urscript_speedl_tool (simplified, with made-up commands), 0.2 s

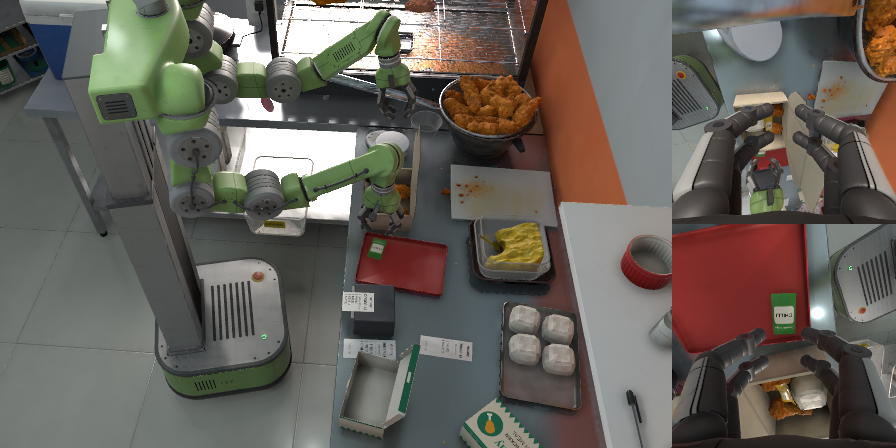R 115 1306 1082, 1 100 0, -95 1 32, 38, tips 19 -27 147, 18 27 147, -18 28 146, -18 -27 147. L 175 1153 1376, 22 96 -16, 97 -24 -10, 23, tips 18 19 146, 18 -19 147, -18 -19 146, -18 19 147. Base. Camera 1391, 0 77 64, 100 1 0

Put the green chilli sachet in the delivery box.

right: speedl(in_tool([0.045, -0.007, 0.067, -0.03, -0.01, 0.00]), a=5)
right: rq_move(178)
right: set_thumb([0.000, 0.000, 0.000])
right: set_index([0.000, 0.000, 0.000])
right: set_middle([0.000, 0.000, 0.000])
right: set_ring([0.000, 0.000, 0.000])
left: speedl(in_tool([-0.002, 0.000, 0.000, 0.00, 0.00, 0.00]), a=5)
left: rq_move(209)
left: set_thumb([0.000, 0.000, 0.000])
left: set_index([0.000, 0.000, 0.000])
left: set_middle([0.000, 0.000, 0.000])
left: set_ring([0.000, 0.000, 0.000])
set_base([0.000, 0.000, 0.00])
